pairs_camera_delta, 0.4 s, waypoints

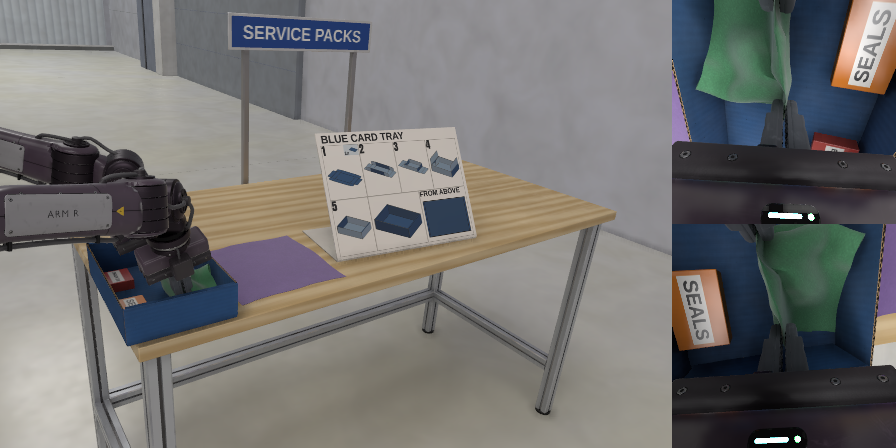R -271 126 946, 0 78 63, 82 -36 45, 3. L -337 93 1012, 14 88 46, -82 36 -45, 3. Base. Camera 533, 7 -93 -37

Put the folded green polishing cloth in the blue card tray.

R: position x=-17 y=+17 z=-7 rotation rx=-0.7 ry=-0.3 rz=+0.5 grip=-3 | L: position x=-20 y=+18 z=-6 rotation rx=-0.6 ry=-0.4 rz=+0.8 grip=+2 | base forward=+0 left=+0 turn_left=+0.0
